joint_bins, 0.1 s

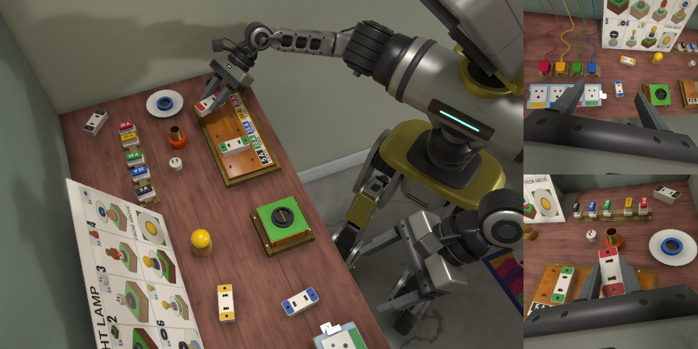R joints -49 15 71 121 -100 60 -34, 198 -556 96, 77 -17 -62, -22 -98 0, 31. L joints 86 38 -64 124 -107 80 42, 431 34 295, 49 -44 -75, -67 -74 0, 83. Torso joints 450. Base. Camera 740 50 966, -43 -34 -83, -62 78 0

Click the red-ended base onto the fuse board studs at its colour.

128 122 131 131 119 125 139 49 128 128 128 128 128 128 128 193 128 128 128 128
